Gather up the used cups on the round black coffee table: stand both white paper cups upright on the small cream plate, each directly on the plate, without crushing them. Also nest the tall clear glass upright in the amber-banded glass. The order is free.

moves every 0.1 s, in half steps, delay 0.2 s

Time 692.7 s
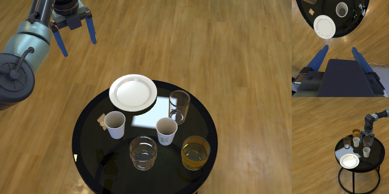C553 R449638400502600508415506447080e440585320

hold
R501502497499498498500
R504506494499494496500
R508514487495486493500
R513522476492478488500
R517526471490474484500
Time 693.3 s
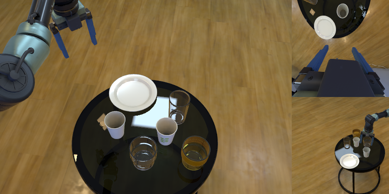C553 R450640398504600507418508443080e440585319

R518530468490470482500
R520532467490470482500
R520532465490470484500e513484476
R518530468492470484500
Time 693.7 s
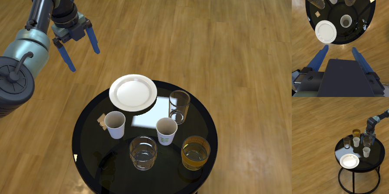C553 R454646391516599501434512426080e441583315

R518526472491470482500
R515522478490470482500
R515520478490470482500
R515522478490470484500
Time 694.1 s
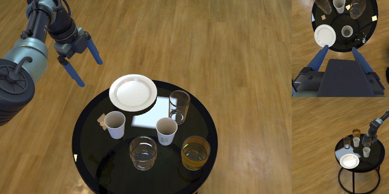C553 R458652385529596500455513412080e444580311

R515522478490472484500
R515522478490472482500e515482495
R515522478490470482500e517482494
R517524477490470482500e513484493
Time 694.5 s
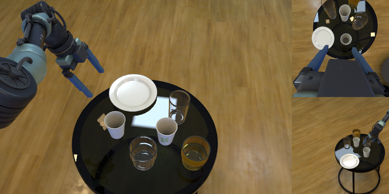C553 R461657380541591500478510403080e447576309

R515524476490470484500e511486494
R515524476490472484500e509486495
R515522478492474484500e507490495
R511518483494480489500
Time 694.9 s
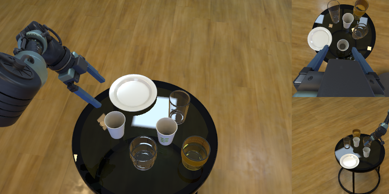C553 R465663374552585504502504400080e449573307

R507512489495486493500
R504506494
R501502497499498498500
hold
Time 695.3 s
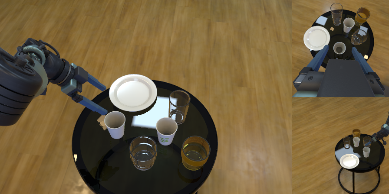C553 R467666372557582508514500401080e450572307

hold
hold
R500504500
R500518500e501516502
R498534501e501532502
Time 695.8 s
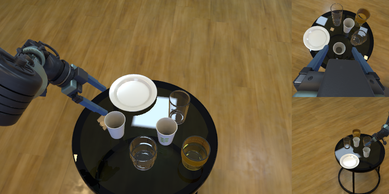C553 R467666372557581508514500401080e450572307

R498544501e499542503
R500546500e499544503
R500546500e498544501
R500540500e500540500
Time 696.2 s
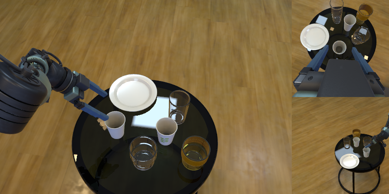C553 R467675372557581508514500401080e450581308

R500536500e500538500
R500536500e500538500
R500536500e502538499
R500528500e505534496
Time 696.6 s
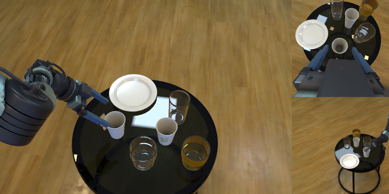C553 R467684372557581508514500401080e450590308

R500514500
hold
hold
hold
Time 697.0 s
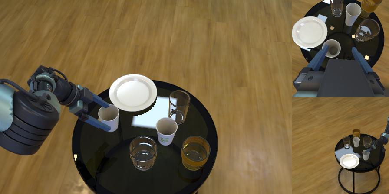C553 R467688372557581508514500401080e450594307

hold
R493500509500496500500
R484500521500492500500
R472500535500486500500
R467502546500482500500
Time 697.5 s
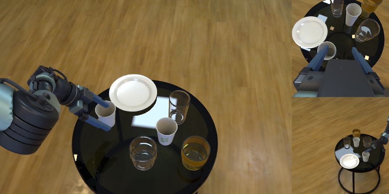C553 R466688373557581509516500401080e450595308

R481514543500484500500
R499530534500488500500
R514538523e496510525
R524540513e497508520
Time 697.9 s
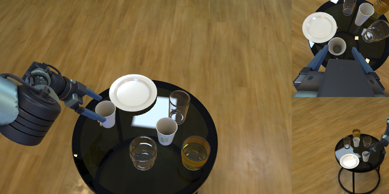C553 R461690382556582516527500404080e449597314

R522534507
R519526506
R514518504
R507512502
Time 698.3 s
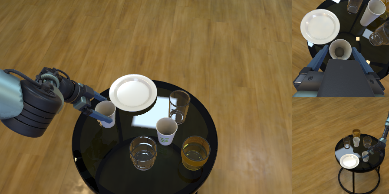C553 R465698385556582516529500404080e448600318

R503506501
hold
hold
R500500500500500500483
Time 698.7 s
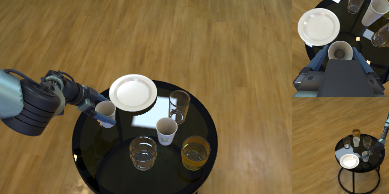C553 R467700385555582517529500404080e447600319

hold
hold
hold
hold
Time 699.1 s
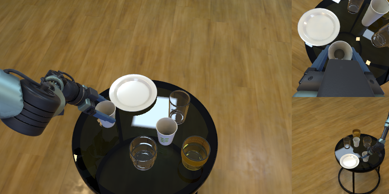C553 R467700385555582517529500404065e447600319

hold
R500490500
R501478504500498500500
R505466515500494500500
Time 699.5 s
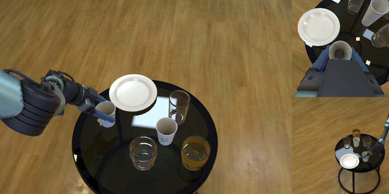C553 R467700385555582517529500404063e447600319

R509458526500490500500
R513462542500486500500e523472517
R515474550500484500500
R512484540500486500500
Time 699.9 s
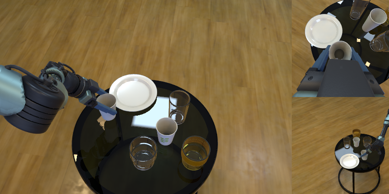C553 R469691391554582521536500407063e451595320

R507490525500490500500
R504496511
hold
R500500500
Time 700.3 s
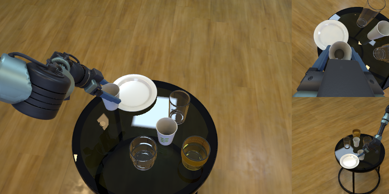C553 R471689397552582524543500410063e453593323

hold
R501500502
R504498511500496500500
R506496523500492500500
R512496540500486500500
R517496553500482500500e508484535
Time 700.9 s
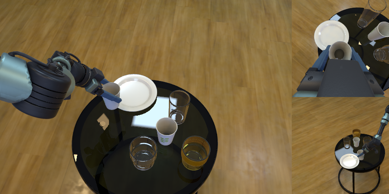C553 R471689399552582526545500410063e453592324

R518498557500482500500e506484540
R517500555500482500500e501490540
R516506552503484501500e498494537
R513512544503486501500e495498534
